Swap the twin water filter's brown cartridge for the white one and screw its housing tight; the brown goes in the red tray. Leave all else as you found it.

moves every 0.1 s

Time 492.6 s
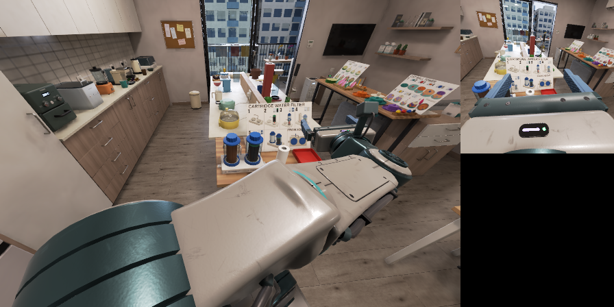C540 R574551355514506599598483487110e490531255

hold
R499500501
R496502505498498499500
R490506511495494498500
R483510518492490498500
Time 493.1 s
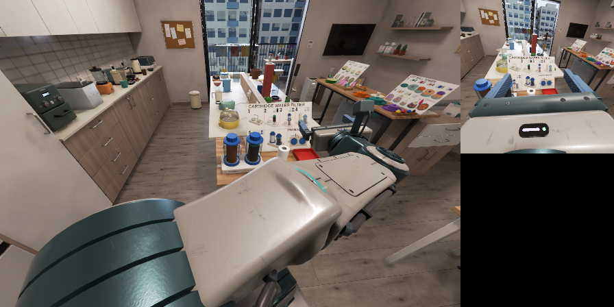C540 R573552358511509599598481491110e491531255

R476514523489486497500
R468519527486482496500e518491511
R462524529483479495500e521490514
R457529528480476493500e525490515
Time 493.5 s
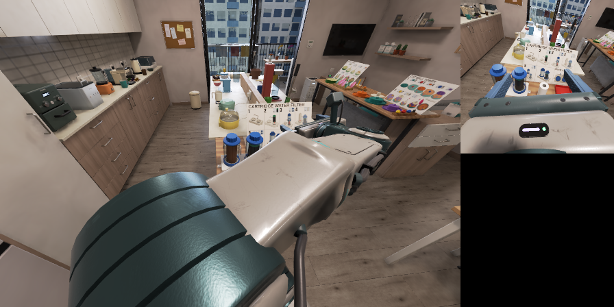C540 R560560369488528595595476519110e498528259

R454532523478473492500
R453534518477472491500
R453535513476472489500
R455535508476471487500
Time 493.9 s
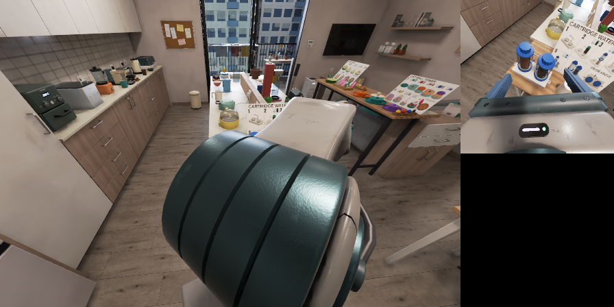C540 R540574377460560569575478562110e510524267

R461532503477471486500
R468528501478473485500
R474524501481474483500
R480519502484476481500
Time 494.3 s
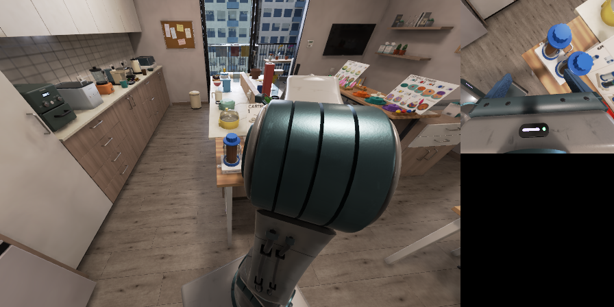C540 R525587378457586529540490591110e522522279

R486514504486478481500
R491509507489481482500
R494505511493483483500
R495502513496486484500
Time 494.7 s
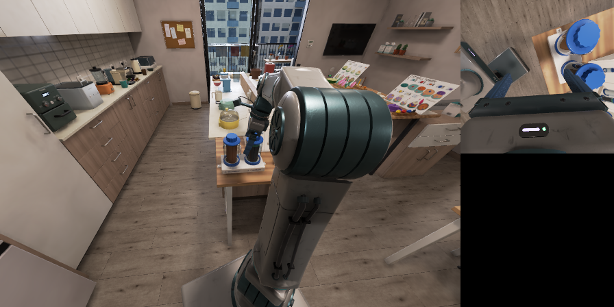C540 R520592381477597504510499599110e530523291

R495500513498488485500e512505522
R496498514499491488500
R499497513500493490500
R498497510501495493500
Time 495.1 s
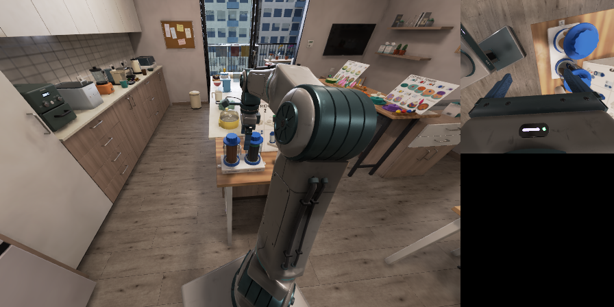C540 R518591387495600499496501600110e534525300

R498498507501497495500
hold
R500500502500499499500
hold
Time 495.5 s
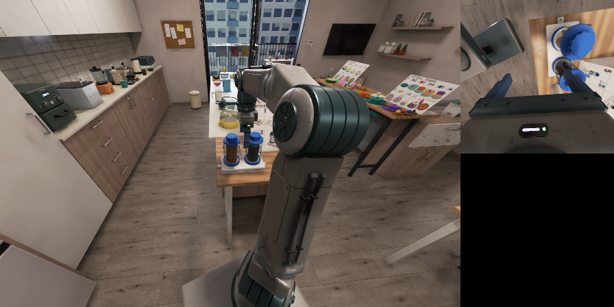C540 R518591389500600500493500600110e534526302

hold
hold
B503500500
B513500500
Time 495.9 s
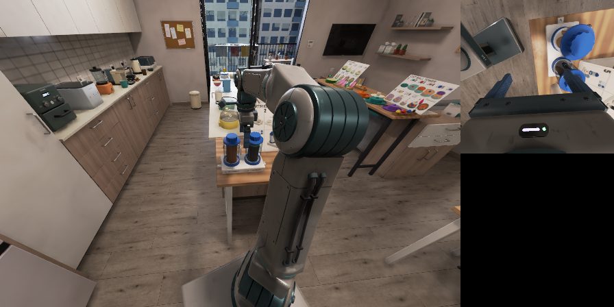C540 R518591389500600500492500600110e534526302

B529500500
R499501502 B544500500
B552500500
B553500500
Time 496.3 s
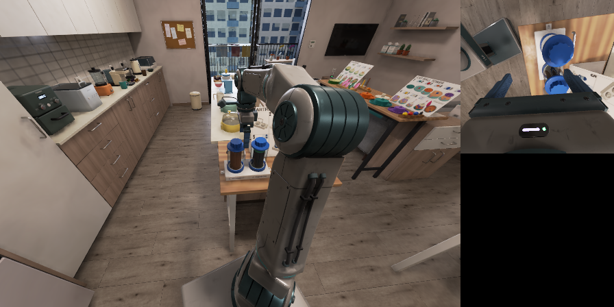C540 R518591389500600500492500600110e534526302

B546500500
B534500500
B517500501
hold
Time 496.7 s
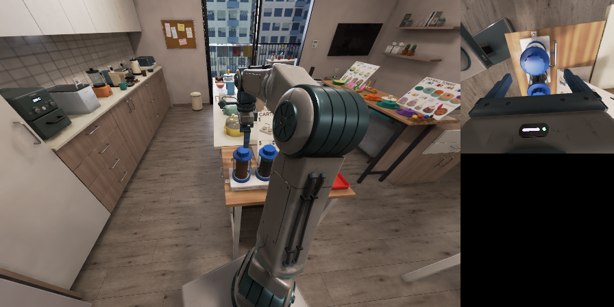C540 R518591388500600500492500600110e535526301

hold
hold
hold
hold
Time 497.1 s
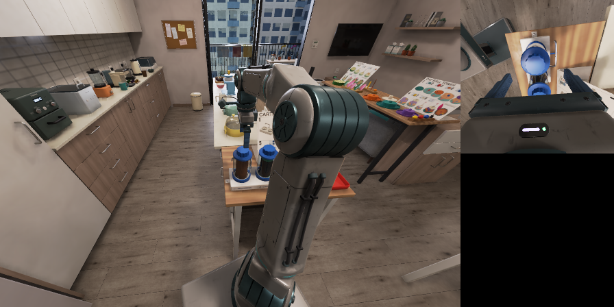C540 R518591389500600500492500600110e534526302

hold
R500506499500503500487
R499513498500507500469
R498522497500510500500
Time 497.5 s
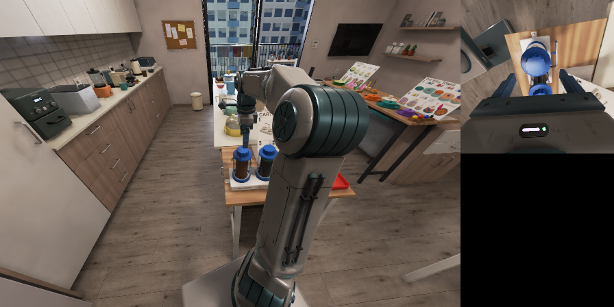C540 R518593388500600500497500600080e534526302

R499527497500512500500
R500529498500511500500
R500527499500509500500
R499522500500507500500
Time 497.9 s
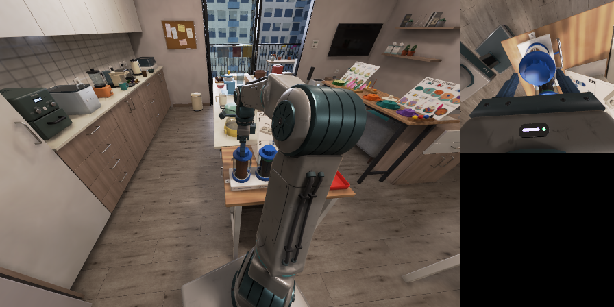C540 R517605387500600500512500599079e534526303

R500515500500504500500
R500507500501502500500
hold
R500500500
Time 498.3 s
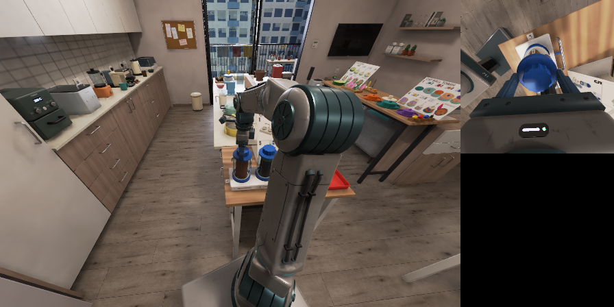C540 R517609387500600500517500599079e534527304

R500500500500500500460
R500500500500500500460
R500500500500500500460
R500499500500500500490
R500499500500500500490
R500500500500500500490
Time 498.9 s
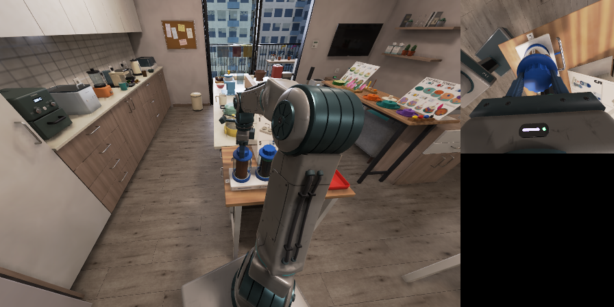C540 R517609387500600500517500599053e534527304

hold
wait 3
R500499501500495500500
R500498501500490500500
R500498501500484500500
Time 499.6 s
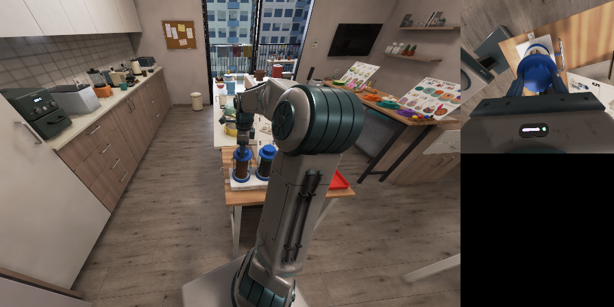C540 R517609387500600500509500600053e534527304

R500498501500480500500
R500498501499476500500
R500498501499472500500e507501502
R500498501499467500500
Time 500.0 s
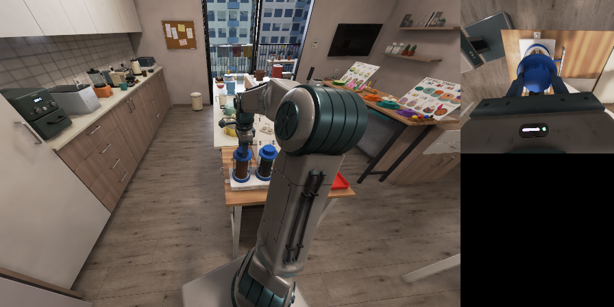C540 R517609387500600500475500597053e535527304

R500498501499461500500
R500498501499454500500
R500498501499447499500e510503503
R500498501499444499500
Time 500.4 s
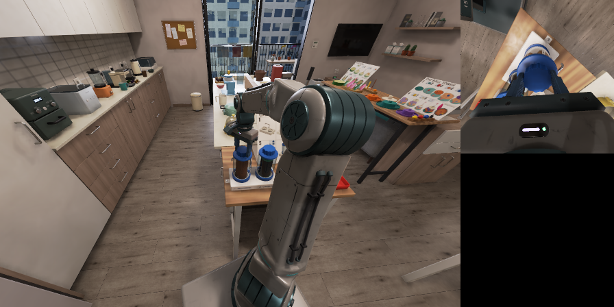C540 R517609387499600501419499559053e538527304

R500498501499443499500
R500498501499443499500
R500498502499442498500e515504507
R500498502499442498500
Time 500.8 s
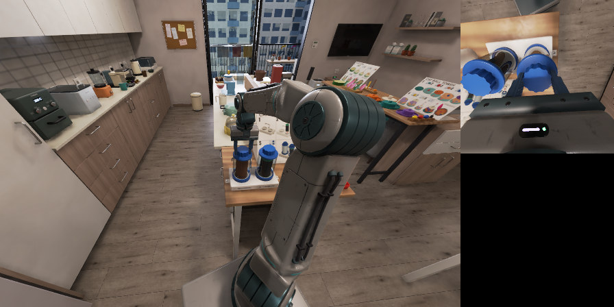C540 R517609387499600500402499481053e543528305

R500498502499443498500
R499498502499443498500e519508508
R499498502500443498500
R499497502500443498500e523511509
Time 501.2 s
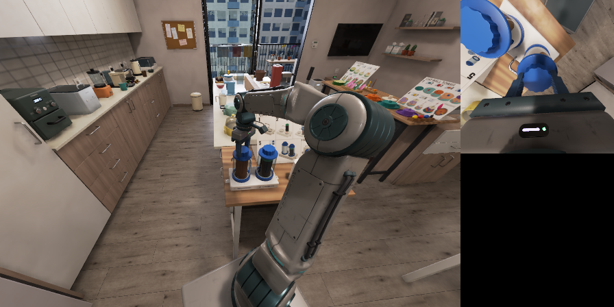C540 R517609387499600500447499415053e551531307

R499497502500443498500
R499497502500442499500
R499497502500443499500
R499497501501443499500e527518513
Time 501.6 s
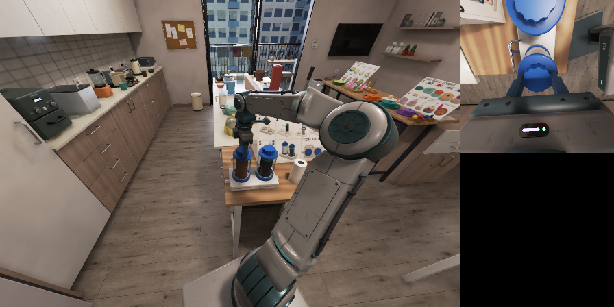C540 R518609387500600499526499403053e561536312

R499497501500443499500
R499496501500443499500
R499496501500443499500
R500495501500443499500
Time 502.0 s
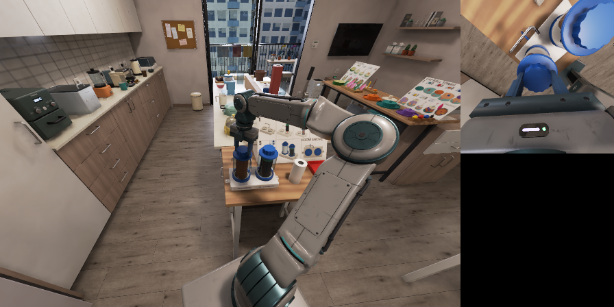C540 R517609387500600500588500453053e572545317

R500494501500443499500e520526518
R500493501500443499500
R500493501500446499500
R500493501500465499500
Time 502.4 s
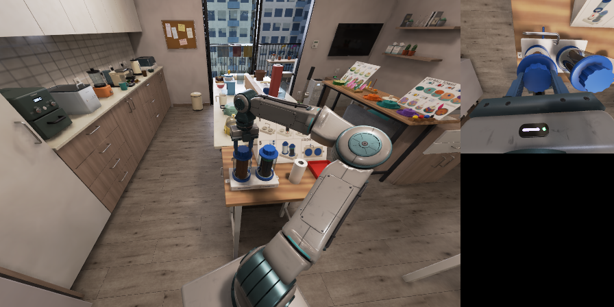C540 R517609387499600500596501528053e580556324

hold
R501493501
hold
R501493501500500499515
hold
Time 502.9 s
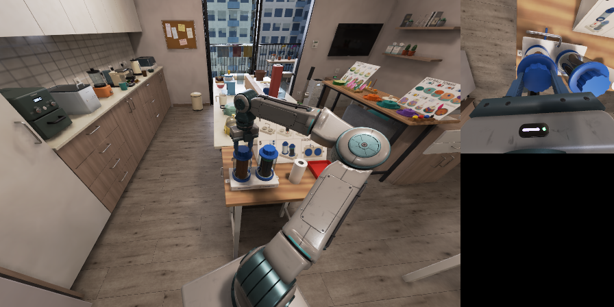C540 R517608387499600500595501532065e581557325

hold
hold
R500501500500503500500
R500501499500522500500
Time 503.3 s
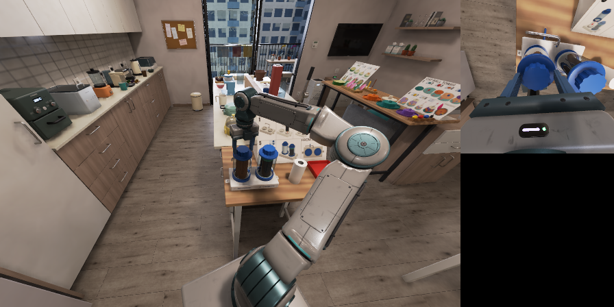C540 R517607388500600500595500531068e580557325

R499501499500543500500
R499501499500554501500e485476485
R499502499500556501500
R500502499500557501500
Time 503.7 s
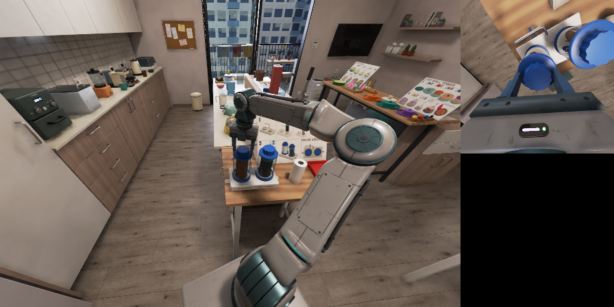C540 R517608387500600500592500462068e574548319

R499502499501557500500
R499501499501556500500e476479485
R500501500500556500500
R500501500500556501500
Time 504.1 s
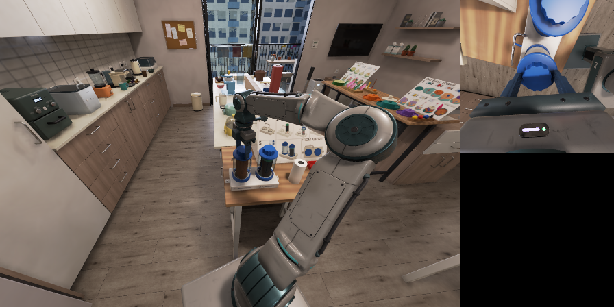C540 R517609387500600500534500406068e564538313

R499500500501556500500
R499500499501556500500e474485489
R500500500500556500500
R501500500500556501500
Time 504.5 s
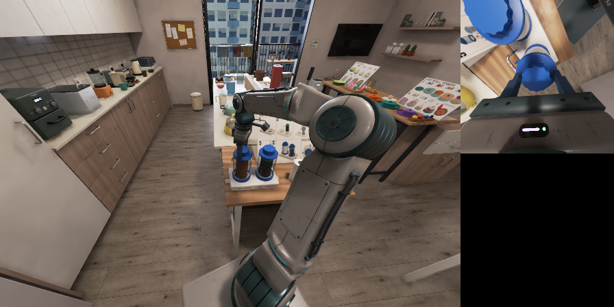C540 R517609387500600500455500411068e553532308

R500499500501556500500e478491492
R499499499501556500500
R500500500500556500500
R500500500500557500500
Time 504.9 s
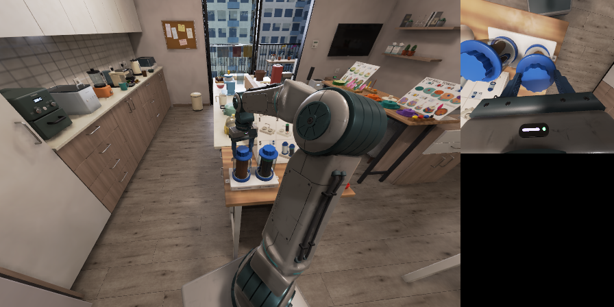C540 R517609387500600500404500472068e544529305

R500500500501557500500e488497497
R500500500501556500500
R501500500501556500500
R500500500501556500500
